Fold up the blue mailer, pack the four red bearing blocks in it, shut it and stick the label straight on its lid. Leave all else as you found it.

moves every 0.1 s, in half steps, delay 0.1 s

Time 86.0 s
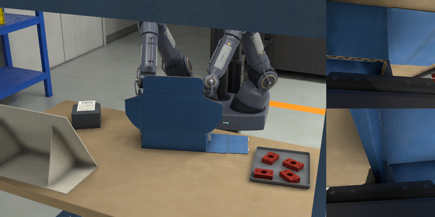C523 R477706662493589455598499483012e484601747 L540708660492585448599500484003e579598727

hold
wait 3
R504504501
R504512501
R504522501
R504532501
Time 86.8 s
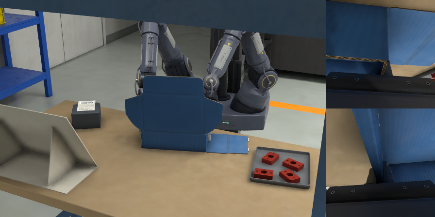C523 R476706662492589454599500483010e485601746 L540708660492585448599500484003e579598727

R504536501
R503530503
R503528503
hold
R504524501
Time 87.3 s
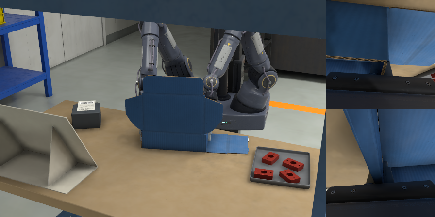C523 R476708662492589455599500483009e485602745 L540708660492585448599500484003e579598726

R504510501
R504494501
R504490501
hold
hold
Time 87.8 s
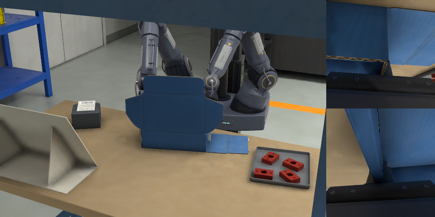C523 R477708662492590456599500483009e485602746 L540708660491585448599501484003e580598727

hold
L502498501500500500500
hold
hold
hold
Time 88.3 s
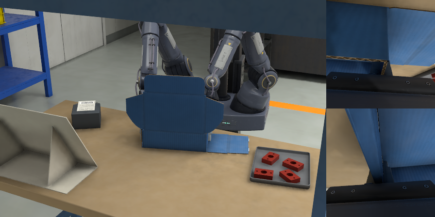C523 R477707662492589456599500483009e485602746 L540708660491585448599501484003e580597727

L500500503500500500540
L500500503501500498540
L502500501503498500540
L502500501502498501540
L502500501500500500540
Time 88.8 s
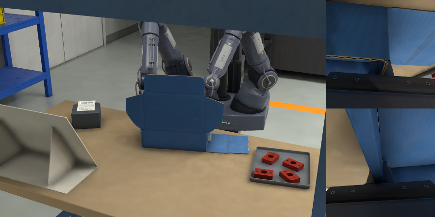C523 R477707662492589456599500483009e485601746 L540707660490585448599501484021e580597727

L503500503500500500529
hold
hold
hold
L502478501498500499500
